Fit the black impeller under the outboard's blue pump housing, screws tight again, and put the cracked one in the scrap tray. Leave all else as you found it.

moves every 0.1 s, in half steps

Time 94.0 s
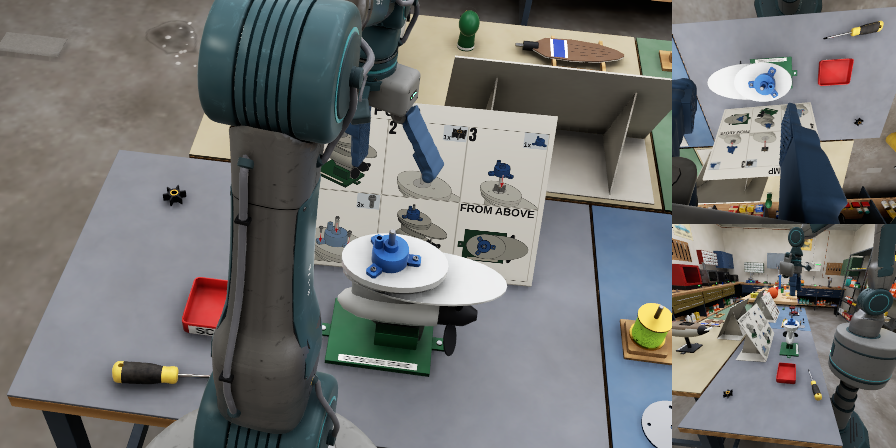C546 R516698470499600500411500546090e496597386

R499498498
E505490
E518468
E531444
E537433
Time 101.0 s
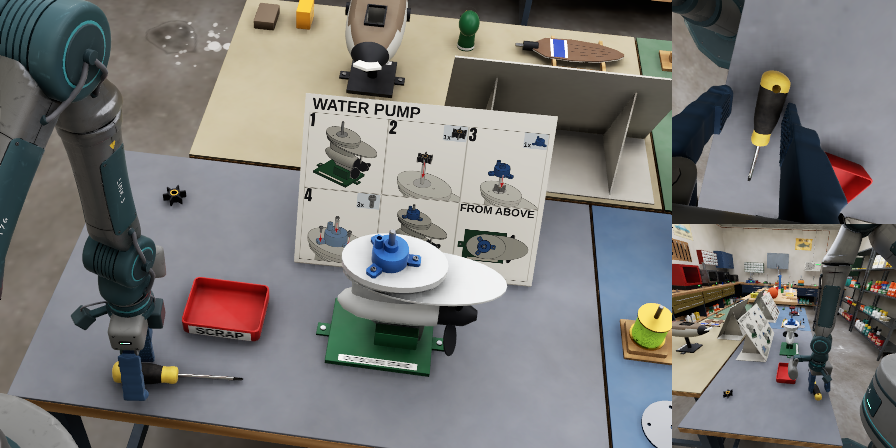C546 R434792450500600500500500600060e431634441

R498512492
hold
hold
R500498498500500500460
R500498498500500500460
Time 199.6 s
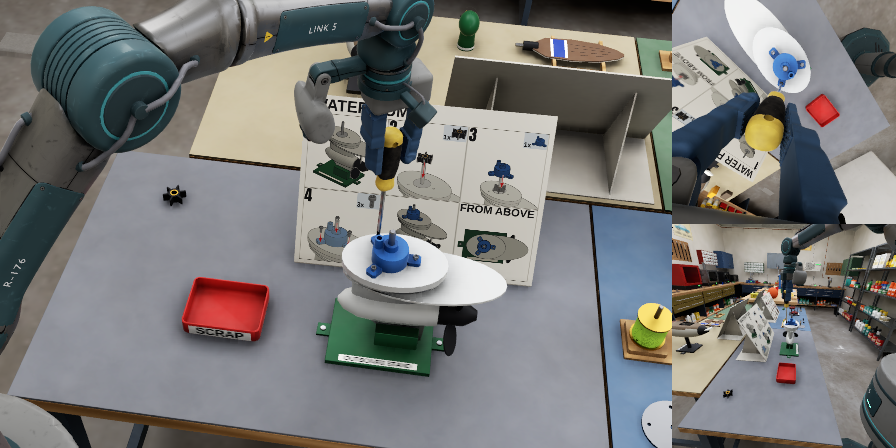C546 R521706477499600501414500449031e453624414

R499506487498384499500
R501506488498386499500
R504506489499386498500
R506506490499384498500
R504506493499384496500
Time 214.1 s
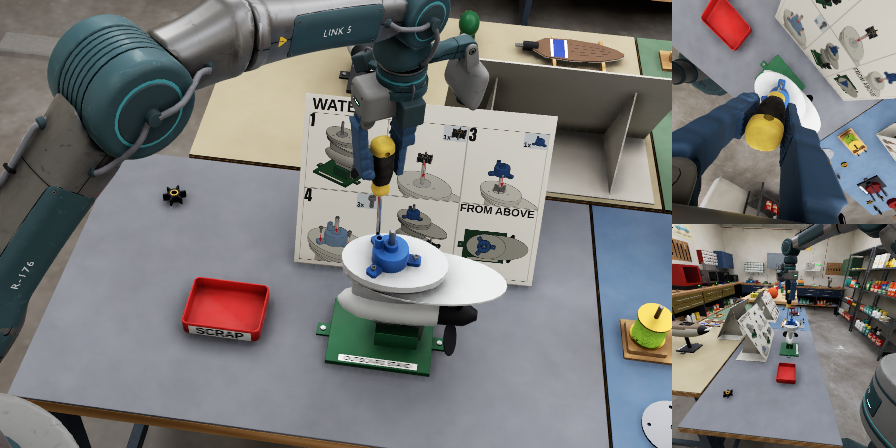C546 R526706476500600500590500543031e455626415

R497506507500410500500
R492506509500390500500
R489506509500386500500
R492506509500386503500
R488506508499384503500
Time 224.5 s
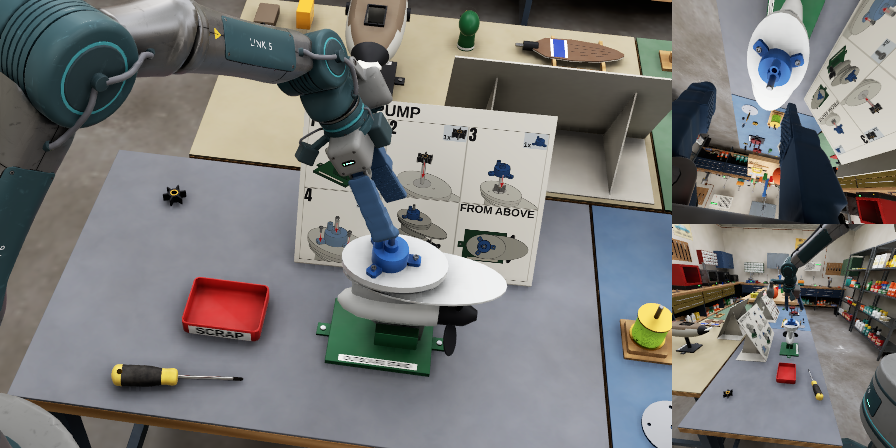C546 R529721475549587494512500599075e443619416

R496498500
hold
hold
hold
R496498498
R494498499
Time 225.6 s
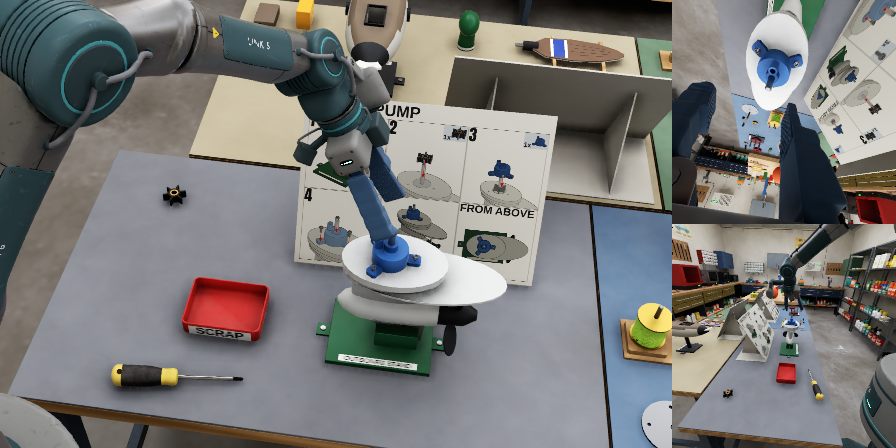C546 R529721475549587494512500599075e443619416

R508538501
R512554503
R512558503
R508556499
R504548498
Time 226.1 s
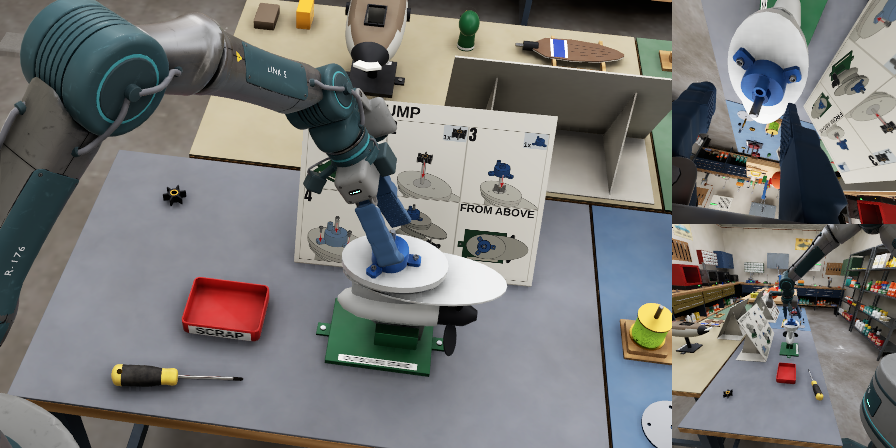C546 R532737476549587494512500599075e448625421

R499534494
R497522492
R495510493
hold
hold
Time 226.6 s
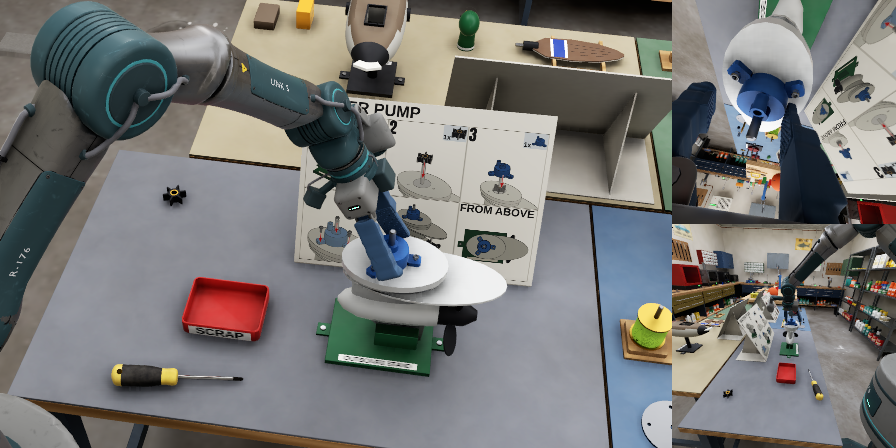C546 R532741475549587494512500599075e450628422

R498496500500500498460
R498496500500500498460
R498498498500500500460
hold
R498496498500500500460
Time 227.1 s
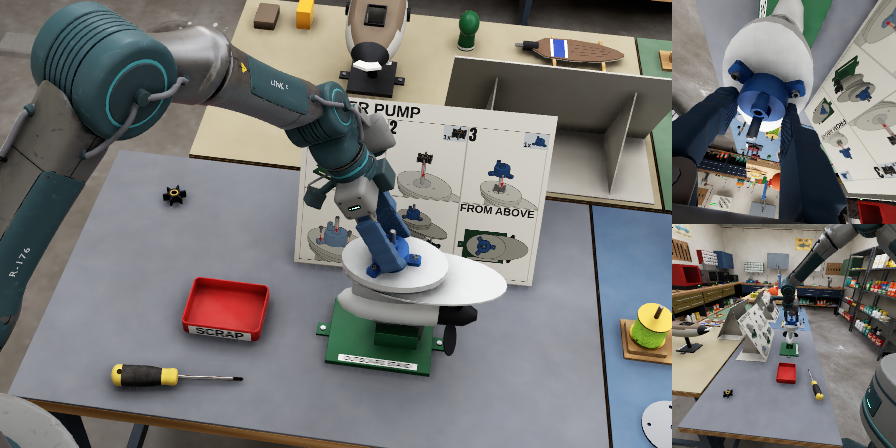C546 R532741475549587494512500599054e450628422

R498496500500500500490
R498496500500500500490
R498488500500500500490
R498480500
hold
R498492500
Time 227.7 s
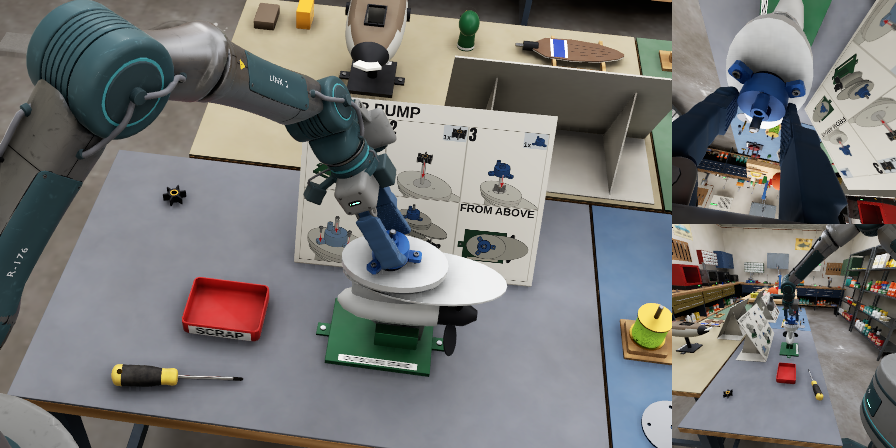C546 R532739475549587494512500599054e449627422

hold
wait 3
R498476500
R498454500
R498438500
R498434500
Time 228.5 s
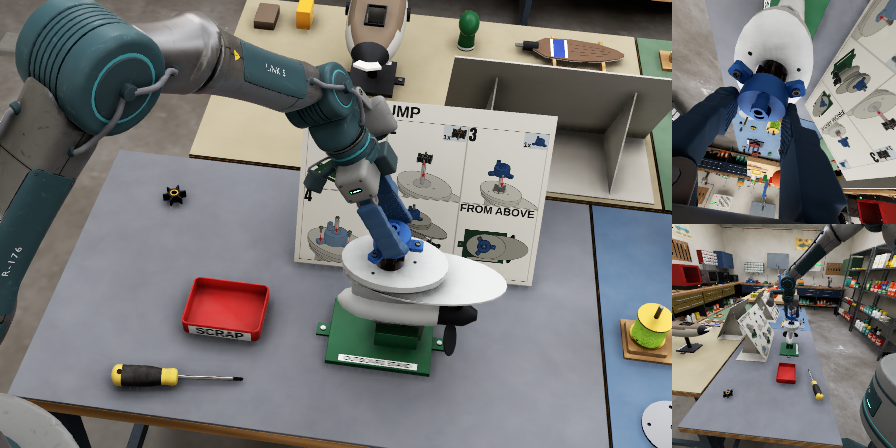C546 R532732475549587494512500599054e447624420

R494428503
R485430506500496498500
R453454528499486494500
R419484553499476490500
R398504569499470488500
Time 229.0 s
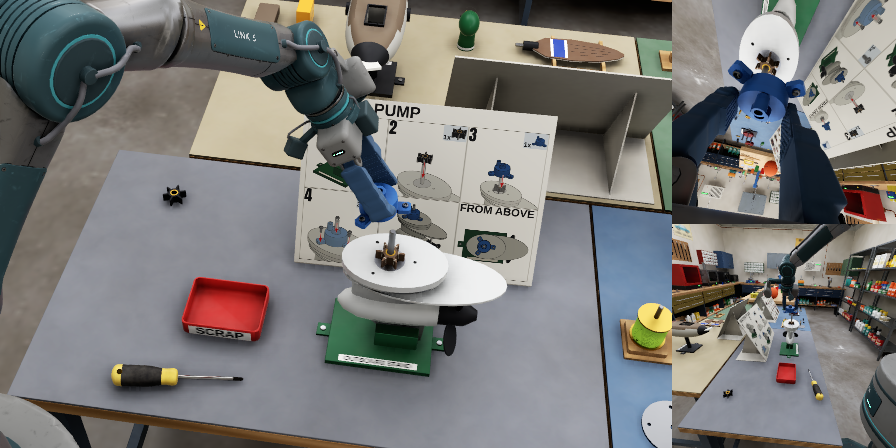C546 R523719481553585499502500600054e438617417

R395514572500468490500
R399530567498468494500
R402548564498466496500
R408566561498466498500
R412576556500468502500
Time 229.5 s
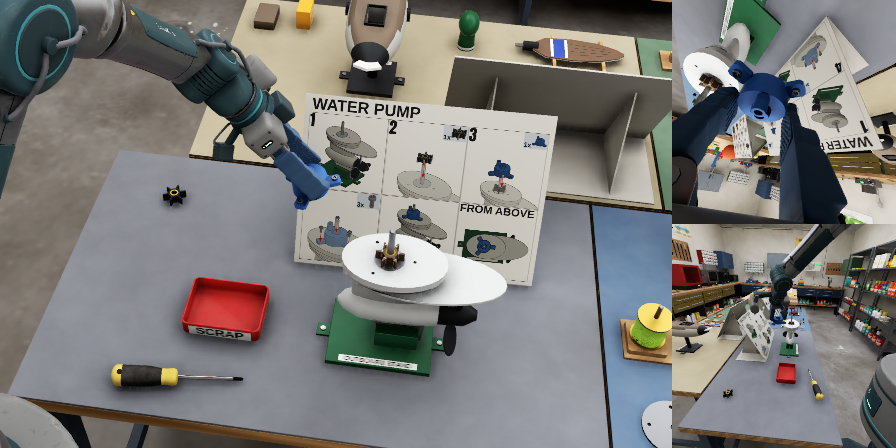C546 R497730500557581515471503596054e428617424

R418584551499472504500
R424592546499472504500
R430598543498474505500
R431598541498474508500
R432600541499474509500
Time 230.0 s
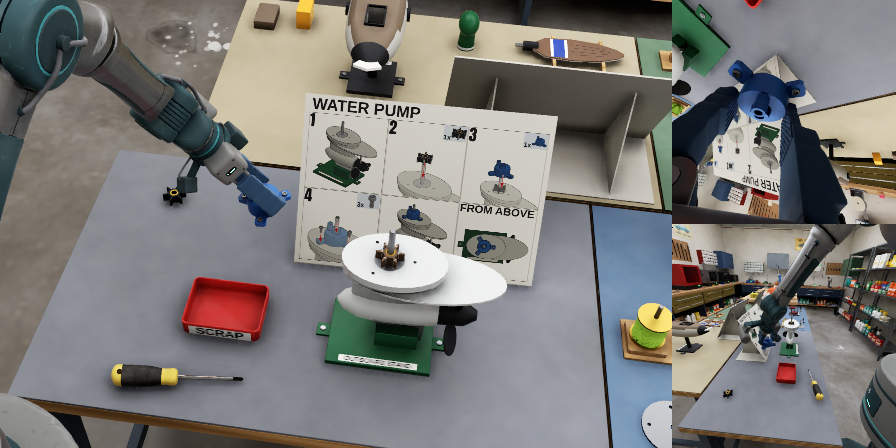C546 R476755513548584526448503585054e425629439

R435598539499476509500
R445592532499480509500
R458586525499486507500
R476578514502492504500
R489570504502496501500
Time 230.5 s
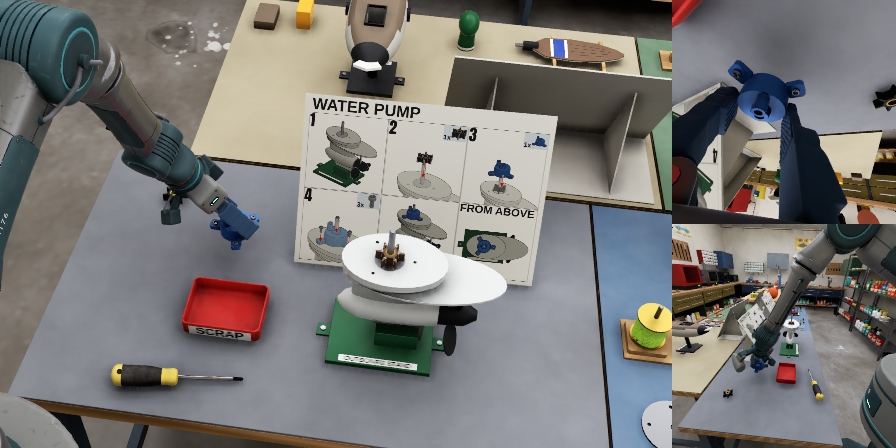C546 R463781522538587532435501576054e424645451

R498550499502498501500
R500532497
R501522496
R501518496
R503510497
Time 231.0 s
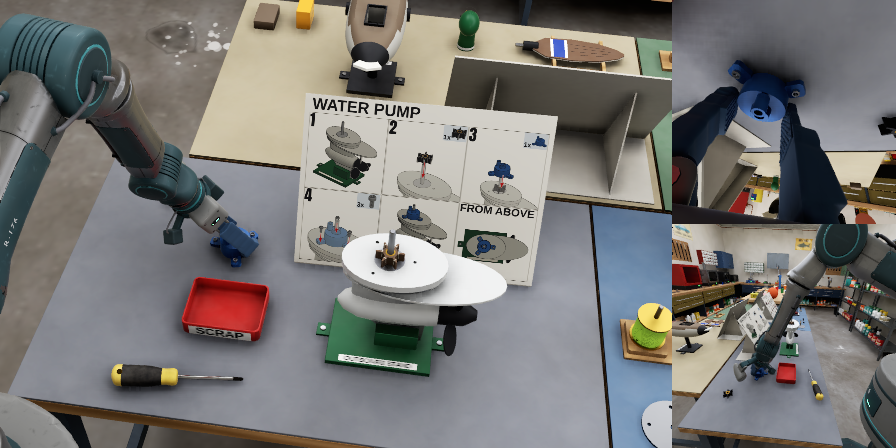C546 R462791522538587533434500575054e425652455

hold
hold
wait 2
R500498497500500500514
hold
hold
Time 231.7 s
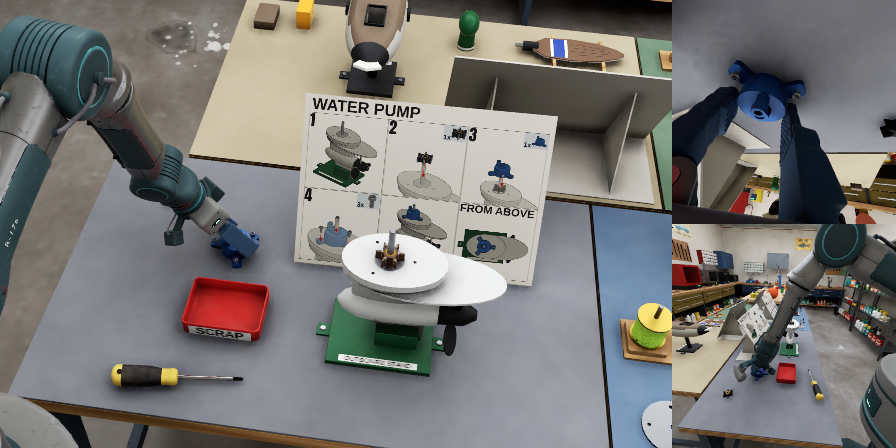C546 R463791522538587533434500575057e425653456

hold
hold
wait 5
R502498494
hold
hold
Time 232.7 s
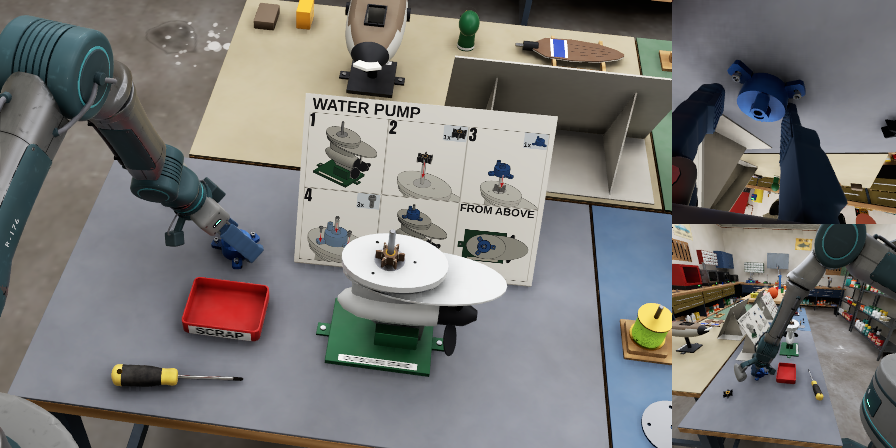C546 R463791522538587533434500575068e426653455

R500496497
hold
hold
R498484499
R494466500
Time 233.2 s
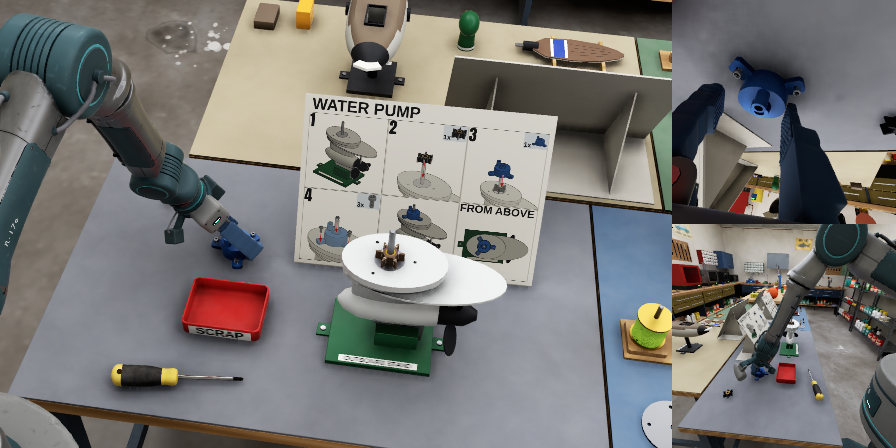C546 R463789522538587533434500575068e426652455

R494442498
R499422492
R512408481
R527402473498500499500
R540398463
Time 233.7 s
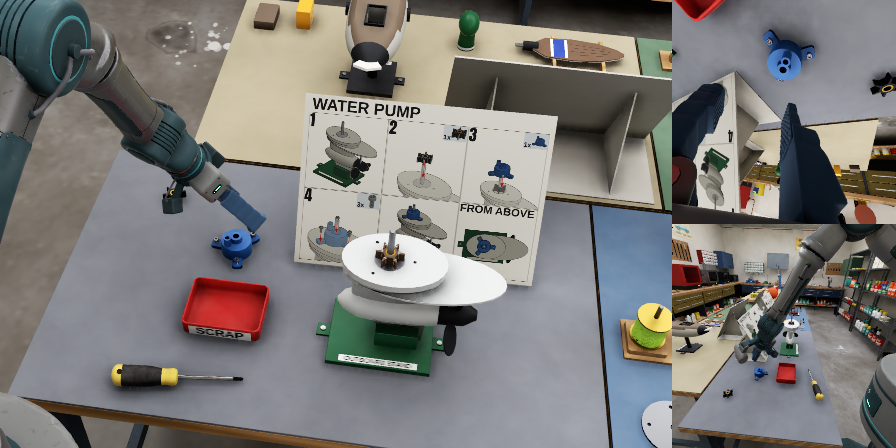C546 R466766518538586533434501575068e424636445

R548394457500500497500
R553392456
R553390456501500496500
R556392456503500497500
R557394455503500497500
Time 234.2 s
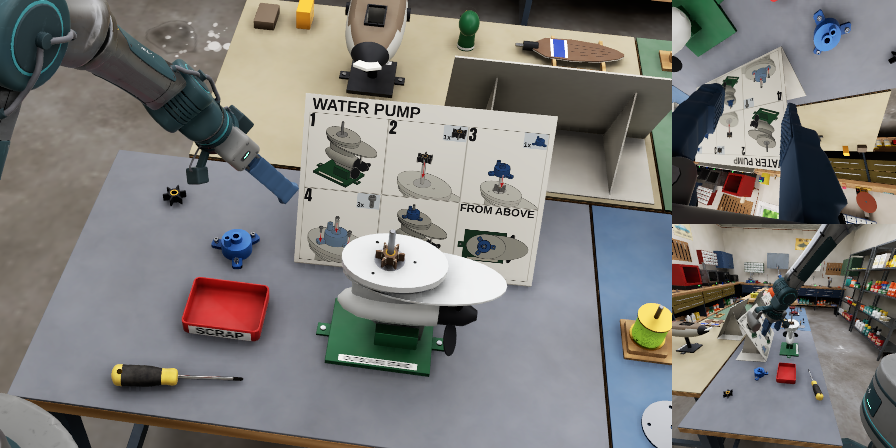C546 R480737507540585535434500575068e426617425

R563400451503500497500
R568406445503500497496
R577422438503502497500
R584440430
R590474425499504501500
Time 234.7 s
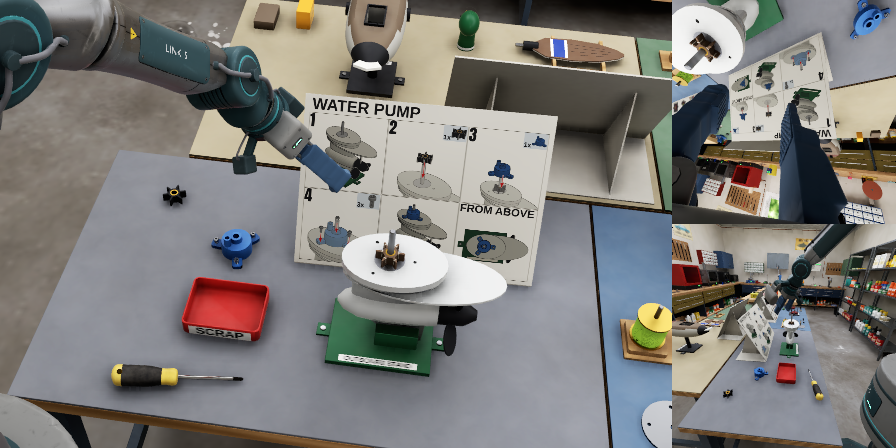C546 R501717491542583537434499575064e428607407

R594504423495506503500
R590526427493506505500
R582532433496506505500
R564528444497504503500
R543518460496502502500
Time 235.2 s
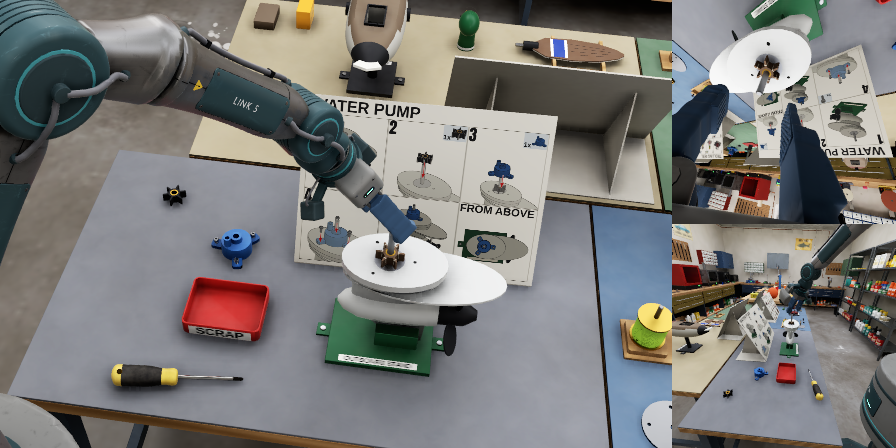C546 R523724474539586532438499578064e440611403

R520508478497502500500
hold
hold
hold
hold
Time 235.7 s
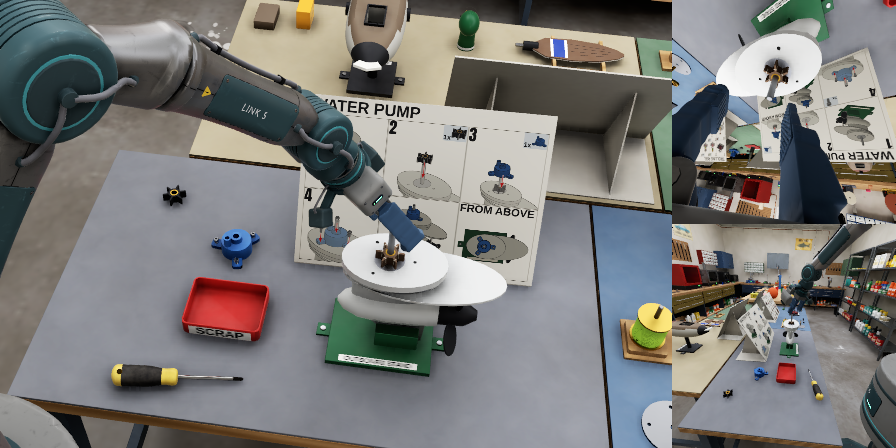C546 R525725472539587531438500579064e442612403

hold
R496498499
R494498501
hold
R497496500
hold
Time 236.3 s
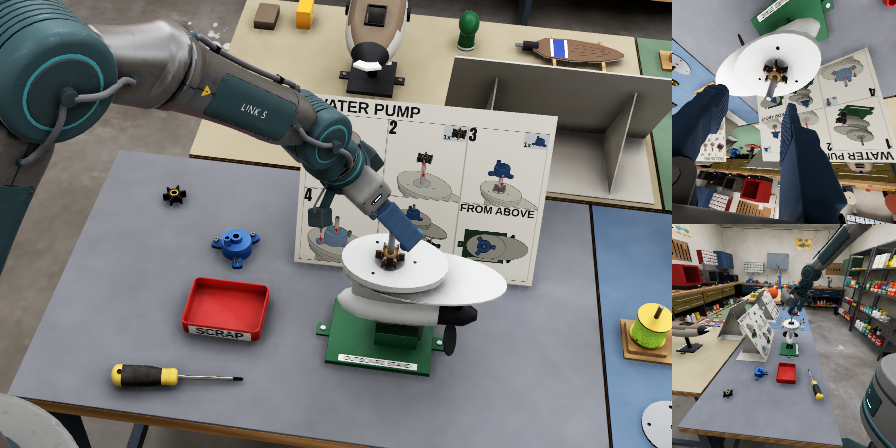C546 R524725473539587531438500579064e442612403

R500504500500506500500
R503518505499518502500
R507534510499526502500
R510544514500530500500
R508548510501528498500
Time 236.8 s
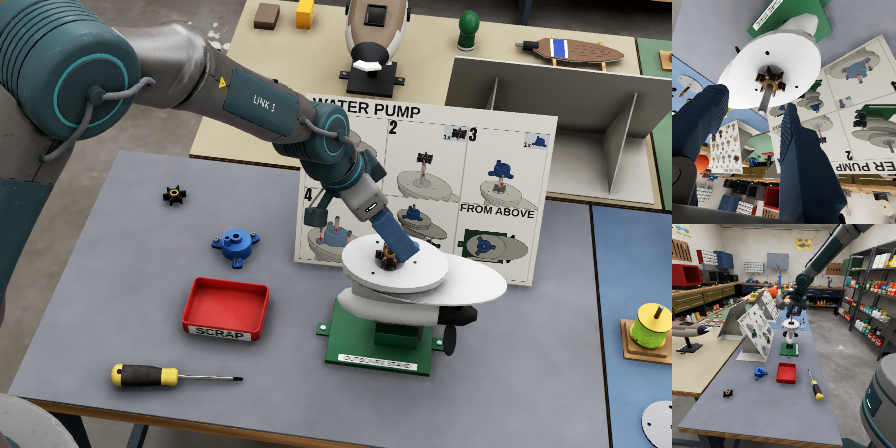C546 R527734475543587522455500589064e445616409

R505546507502516496500
R502540501501506498500
R502530495
R501520492501502498500
hold
